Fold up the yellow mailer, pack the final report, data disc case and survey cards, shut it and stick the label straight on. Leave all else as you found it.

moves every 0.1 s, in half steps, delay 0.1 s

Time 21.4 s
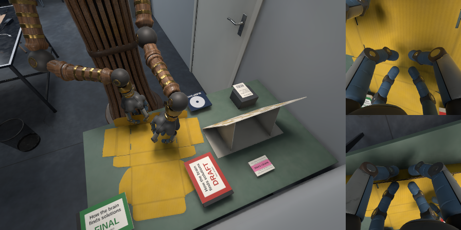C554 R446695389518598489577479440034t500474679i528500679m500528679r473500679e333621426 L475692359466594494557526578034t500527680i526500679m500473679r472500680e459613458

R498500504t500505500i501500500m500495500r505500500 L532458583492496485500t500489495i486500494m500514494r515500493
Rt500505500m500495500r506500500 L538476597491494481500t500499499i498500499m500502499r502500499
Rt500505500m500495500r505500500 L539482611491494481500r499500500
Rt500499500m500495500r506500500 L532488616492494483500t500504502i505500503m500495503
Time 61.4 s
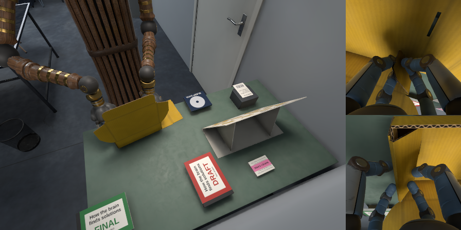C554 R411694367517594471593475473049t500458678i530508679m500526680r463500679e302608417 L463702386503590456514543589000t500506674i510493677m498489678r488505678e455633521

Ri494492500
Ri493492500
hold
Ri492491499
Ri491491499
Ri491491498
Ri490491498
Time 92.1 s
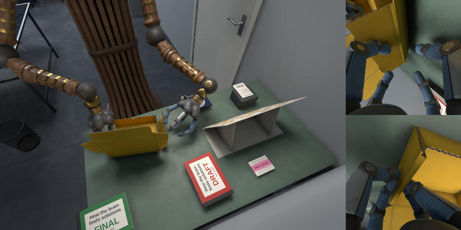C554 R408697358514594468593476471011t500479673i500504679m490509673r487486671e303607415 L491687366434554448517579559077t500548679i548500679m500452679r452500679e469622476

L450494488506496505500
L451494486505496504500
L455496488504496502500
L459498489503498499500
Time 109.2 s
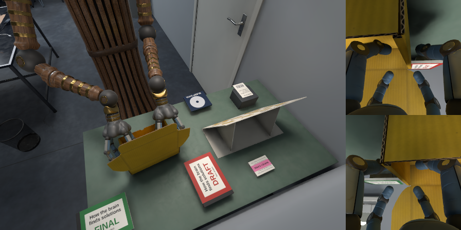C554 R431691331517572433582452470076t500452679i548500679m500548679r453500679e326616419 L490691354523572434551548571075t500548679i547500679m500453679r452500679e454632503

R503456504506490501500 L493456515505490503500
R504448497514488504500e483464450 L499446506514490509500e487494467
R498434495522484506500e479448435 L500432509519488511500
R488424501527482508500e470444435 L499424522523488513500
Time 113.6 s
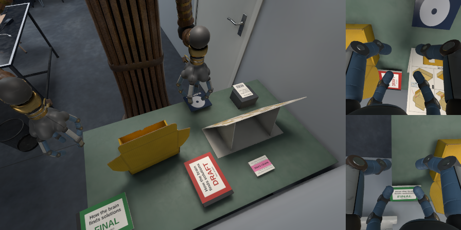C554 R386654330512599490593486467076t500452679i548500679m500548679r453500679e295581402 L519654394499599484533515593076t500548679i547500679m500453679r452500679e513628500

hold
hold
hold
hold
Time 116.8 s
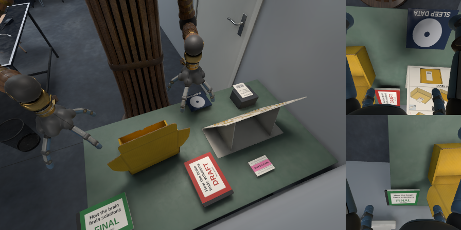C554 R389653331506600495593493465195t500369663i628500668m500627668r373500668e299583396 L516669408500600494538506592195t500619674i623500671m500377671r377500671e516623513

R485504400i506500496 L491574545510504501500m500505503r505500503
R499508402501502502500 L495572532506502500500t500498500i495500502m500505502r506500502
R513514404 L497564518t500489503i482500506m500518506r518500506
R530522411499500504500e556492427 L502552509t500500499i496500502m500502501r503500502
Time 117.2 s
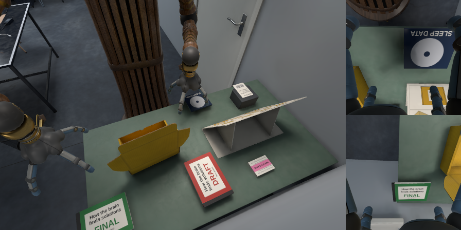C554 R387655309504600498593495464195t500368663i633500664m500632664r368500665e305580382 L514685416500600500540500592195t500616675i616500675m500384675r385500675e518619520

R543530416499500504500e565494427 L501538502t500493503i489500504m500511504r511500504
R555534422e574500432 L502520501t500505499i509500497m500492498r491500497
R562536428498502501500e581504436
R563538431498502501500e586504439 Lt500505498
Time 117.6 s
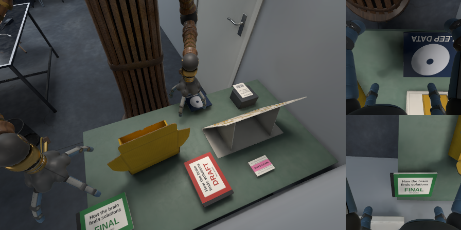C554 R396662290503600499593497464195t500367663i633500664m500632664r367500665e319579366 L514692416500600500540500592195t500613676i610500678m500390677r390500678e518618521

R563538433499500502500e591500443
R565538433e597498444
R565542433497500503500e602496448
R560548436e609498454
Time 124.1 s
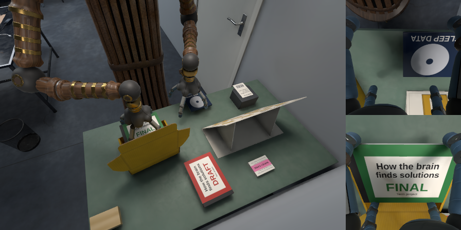C554 R453683363500600500594500467195t500386676i611497677m496610677r389503677e350609378 L514692417500600500540500592195t500616675i616500675m500384676r384500675e518618521

R522482460487500494500t497531507i462523505
R524484451480500490500t497531507
R524490453477500487500t497532507
R517496463475500487500t497532507
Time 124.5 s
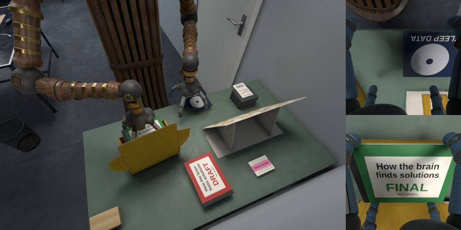C554 R458680353505599489594492468195t500386676i611497677m496610677r389503677e351608376 L514692416500600500540500592195t500616675i616500675m500384676r384500675e518618521

R509502477475500487500t497532507i462524505
R502506492475500487500t497532507
R499516502480500490500t497532507
R499528504489500495500t497532507
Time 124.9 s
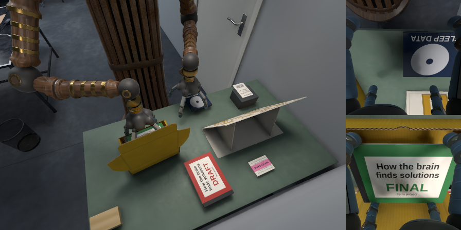C554 R460681348514595472593478471195t500386676i611498677m496610677r389503677e348608378 L514692417500600500540500592195t500616675i616500675m500384676r384500675e518618521

R499538502500500500500t497532507m525465505
R500544500511500505500t497532507
R500546500515500506500t497532507
R500542500513500506500t497532507
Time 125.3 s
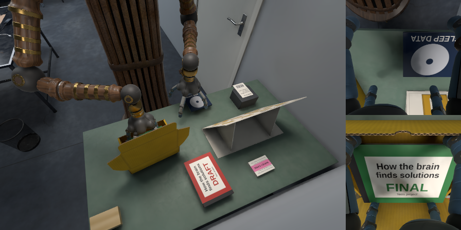C554 R460691348512596474593480470195t500387676i611498677m496610677r389503677e348610380 L514692417500600500540500592195t500616675i616500675m500384676r384500675e518618521

R500538500513500506500t497532507
R499538502515500506500t500524506i459502508m504460508r542497508
R501532498515500506500
R499520498513500506500
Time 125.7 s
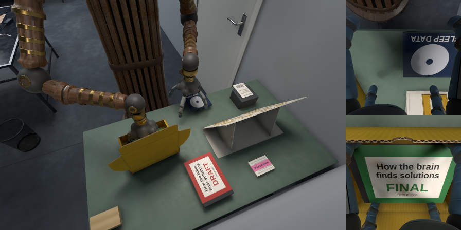C554 R460699348508598483594487469195t500387676i610497678m495610677r389504677e354611379 L514692417500600500540500592195t500616675i616500675m500384676r384500675e518618521

R500514500512500503500i460505507m505461507r540494508
hold
Ri460507507m505462507r540494507
hold
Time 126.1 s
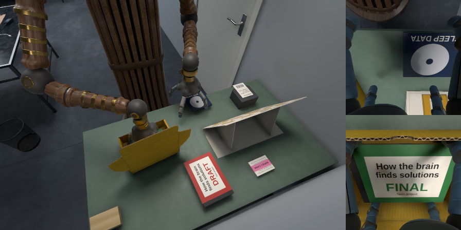C554 R460702348505599489594492468195t500386676i610495678m495609678r390504677e357611378 L514692417500600500540500592195t500616675i616500675m500384676r384500675e518618521

hold
Rt500512504i480504506m503481505r520497506
Rt500501500i500500501m500500501r500500501
Rt500499500i501500500m500501500r499500500
Rt500499500i502500500m500502500r498500500
Rt500498500m500503500r497500500
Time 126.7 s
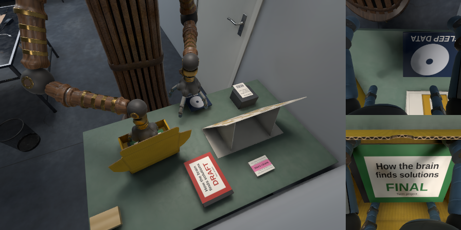C554 R460702348505599489594492468195t500385675i611495678m495609678r389504677e357612378 L514692417500600500540500592195t500616675i616500675m500384676r384500675e518618521

Rt500497499i503500499m500504499r496500499
Rt500493496i509502495m502510495r491499495
R498500501500500500500t500489493i515504491m504517491r485497492
Rt500489493i516505490m505519490r484497491
Rt500489493i517506490m505520489r482496490
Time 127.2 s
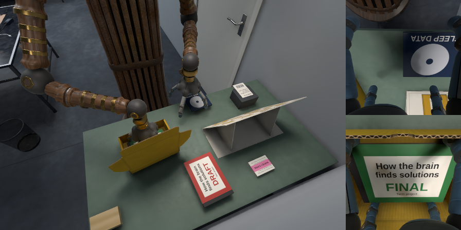C554 R460702348505599489594491468195t500384674i612496676m496610677r389503677e357612378 L514692417500600500540500592195t500616675i616500675m500384676r384500675e518618521

Rt500488493i518507489m506522488r481496489
Rt500488493i519507489m506523487r479496488
Ri519505489m505523487r477497488
Rt500491495i517502491m503521488r477498488
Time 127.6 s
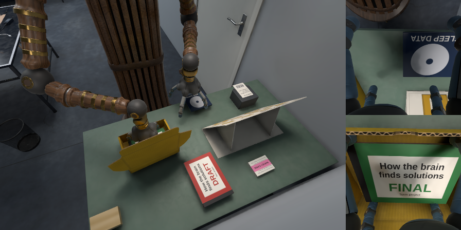C554 R460702348505599489594492468195t500380671i619503671m502617673r387498674e357612378 L514692417500600500540500592195t500616675i616500675m500384676r384500675e518618521

Rt500493497i517500492m501520489r476500488
Rt500495497m499519489r475502487
Rt500500501i513497493m497514492r480503490
R500498500t500504503i502495499m496500500r494504498
Rt500507504i495495501m496492503r502504501
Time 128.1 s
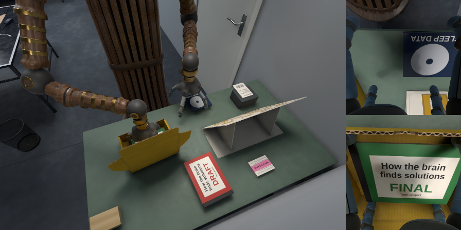C554 R460702348505599489594492468195t500380671i620505672m504621671r385496673e357612378 L514692417500600500540500592195t500616675i616500675m500384676r384500675e518618521

Rt500508504i493495503m496490505r505504503
Rt500506503i495496502m496491504r504503502
Ri496497502
Rt500503501i499498500m497495502r501502500
R498498501t500502500i501498499m497497501r499502499
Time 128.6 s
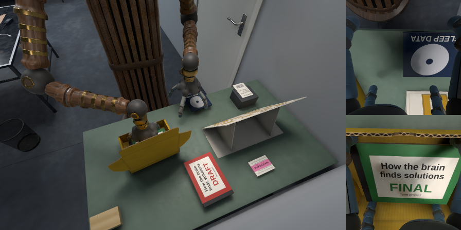C554 R460702348505599489594492468195t500382674i618503672m503620672r385497674e357612378 L514692417500600500540500592195t500616675i616500675m500384676r384500675e518618521

Rt500501500i503498499m497499501r497502499
R499496502t499500500i504498498m497500500r496502498
Ri505498498m497501500r495503498
Rm497502499r494503497
Ri506498497m497503499
Rt500499500r493503497
hold
Rm497504499
Rm497504498
Ri503499498m499502499r496501498
Rt500500499i500499500m500500499r500499500
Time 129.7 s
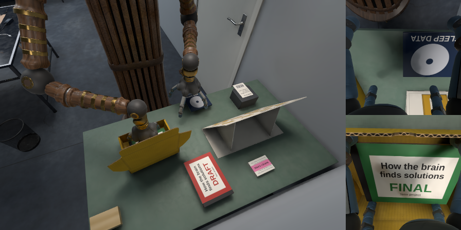C554 R460702348505599489594492468195t500381673i618503672m503619672r385497674e357612378 L514692417500600500540500592195t500616675i616500675m500384676r384500675e518618521

Rt500499499i501500499m500501499r499500499
Rt500498499i502500499m500502499r498500499
Rt500497499i503500498m500504498r496501498
Rt500497498i504500497m500505497r496501497
Rt500496498r495501497
Rt500496497i505501497m499506496r494501496
Rt500496497i506501497m499507496r493501496
Rt500495497m498508496r492501496
Rt500495497i507501496m498509496r491501496
Rt500494497m498510496r490502496
Ri508501496r489502496
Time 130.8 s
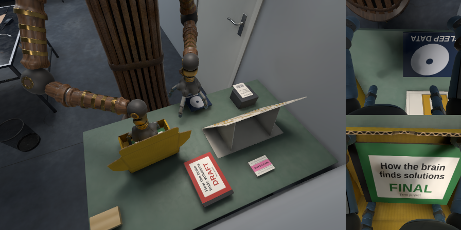C554 R460702348505599489594492468195t500380672i619503671m503619670r385496672e357612378 L514692417500600500540500592195t500616675i616500675m500384676r384500675e518618521

Ri509501495m498511495r489502495
Rt500493496m498512494r488503495
Ri510500494r487503494
R498494501t500492496i511500494m499513493r486503494
Rr486503493
R499496502t500491495i512499493m498514492r485503492
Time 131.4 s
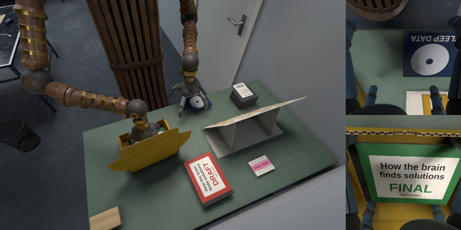C554 R460701348505599489594492468195t500380672i619504671m503620671r385496673e357611378 L514692417500600500540500592195t500616675i616500675m500384676r384500675e518618521

Ri513499493m498515492r484503492
Rm498516492r483504492
Rt500490494i514499492m498516491
Rt500506503i499496501m497498501r498504500
R498498501t500518507i481496507m497480507r516504506
Rt500528509i466496509m497465510r532504508
R499498502i467498509m498465510r533501508
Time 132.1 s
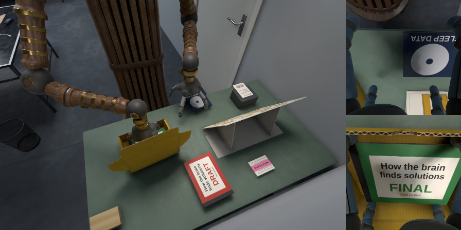C554 R460702348505599489594492468195t500382673i617502672m503619671r385498673e357611378 L514692417500600500540500592195t500616675i616500675m500384676r384500675e518618521

R499500502i471504507m502470508r532496507
Rt500515504i483507505m505482505r520493505
R499502502t500508503i492508502m505491503r510492503
Rt499504501i499509500m505498501r504491501
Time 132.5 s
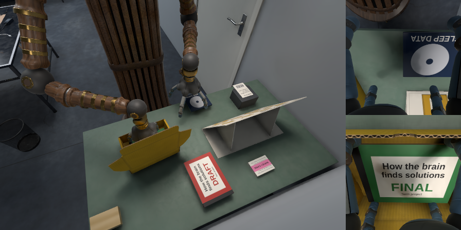C554 R460702348505599489594492468195t500387675i612498674m498613674r388502674e357611378 L514692417500600500540500592195t500616675i616500675m500384676r384500675e518618521

R499500502496500499500t499501501i503508499m505502499r499492500
R499496504493500496500t499499500i506506498m506506498r497494499
R499494504489500495500t499498499i507504497m505508497r494496498
R499492504485500494500t498500499i504505497m505507497r497495498
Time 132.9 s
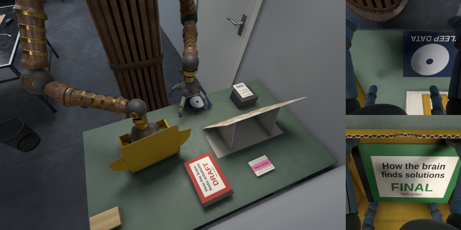C554 R460702348506599488594490468195t500384675i614499674m499613674r386501674e356612379 L514692416500600500540500592195t500616675i616500675m500384676r384500675e518618521

R499494504487500494500t499506501i496507501m505499500r505493501
R499496502491500495500t499513504i484509504m506488503r517492504
Rt499521506i472509507m506476506r530491507
R500498500494500498500t499522507i470510507m507473507r532490507
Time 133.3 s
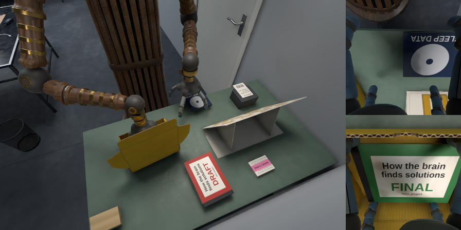C554 R460700348509598481594485469195t500385674i615499673m500613674r387501674e353612380 L514692417500600500540500592195t500616675i616500675m500384676r384500675e518618521

Rt499522506i470511506r532488506
Rt498515505i481512505m508484505r520487505
Rt498508503i492512503m509495502r509488503
Rt498504502i498509501m508501500r503491501
Rt498501500i502506499m506504498r499494499
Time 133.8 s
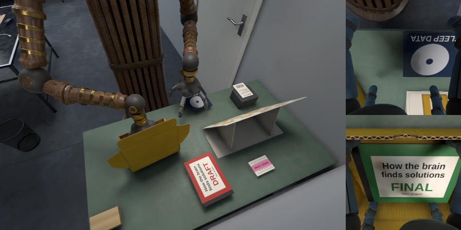C554 R460700348509597480594485469195t500385675i614499673m499613674r387501674e353612380 L514692417500600500540500592195t500616675i616500675m500384676r384500675e518618521

Rt498506502i493509502m508497501r508490503
R500500500t498513503i484510504m508488503r517489504
R500498500499500498500t498514504i482511505m508487504r519488505
Rt498516504i478512505m509483504r523487505
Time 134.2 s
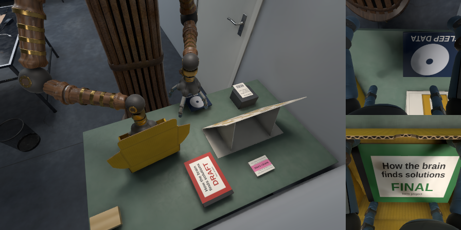C554 R460700348509598480594485469195t500385675i615499673m500613674r387501674e353612380 L514692417500600500540500592195t500616675i616500675m500384676r384500675e518618521

Rt498519506i473513506m510477506r529486506
Rt498515505i479504506m504482505r523495506
Rt499505502i493503502m503494502r507497502
Rt500499500i501500500m500501500r499500500
Rt500499499i502501499m500502500r498500500
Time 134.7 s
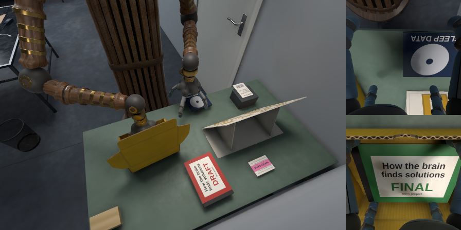C554 R460700348509597480594485469195t500385675i614498673m500613674r388501674e353612380 L514692417500600500540500592195t500616675i616500675m500384676r384500675e518618521

Rt500498498i503501498m500503500r497500500
Rt500498497i504502497m500504499r496500499
Rt500493495i510502495m500508499r492499499
R498498501t500485490i522503489m500517493r484499493
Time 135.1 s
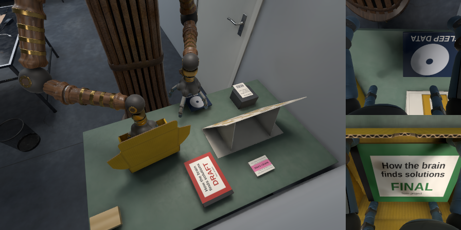C554 R460700348509597479594484469195t500384673i615497673m500612675r387501675e353612381 L514692417500600500540500592195t500616675i616500675m500384676r384500675e518618521

Rt500483488i527504485m500522488r479500488
Rt500483488i530504482m500525485r477501486
Rt500483488i530502480m499528484r475504485
Rt500484489i528499479m496528484r473505485
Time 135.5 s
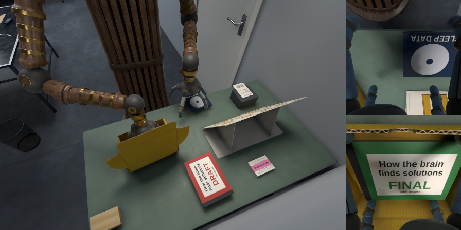C554 R460700347510597479594484469195t500377668i627503669m505613674r387493674e353612381 L514692417500600500540500592195t500616675i616500675m500384676r384500675e518618521

Rt500484489i527497478m495529483r471507484
Rt500484489i527497477m494531482r469509483
Ri528496476m493532480r467511481
Rt500485490i528495475m491533479r464512479
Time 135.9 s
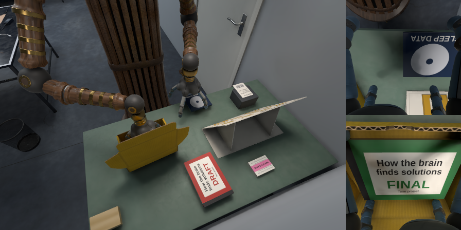C554 R460700347510597479594484469195t500373666i633506667m509615673r387490673e353612381 L514692417500600500540500592195t500616675i616500675m500384676r384500675e518618521

R499498502i528494473m490535478r462513478
Ri528493470m489536477r460514475
Rt500485489i529491469m488536476r459515473
Ri528490468m487536475r457516471
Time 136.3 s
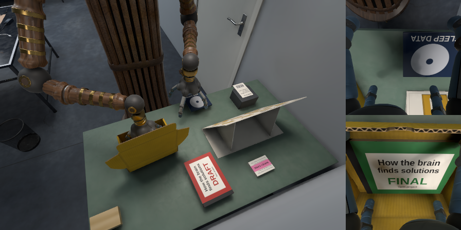C554 R460701348510597479594484469195t500372666i633509668m509618671r386490673e353612381 L514692417500600500540500592195t500616675i616500675m500384676r384500675e518618521

Ri525489471m486537474r455517469
Ri522488473m485538473r454518466
Rt500483488i520486475m484537472r452520460
Rt500482487i519483476m483535469r454522460
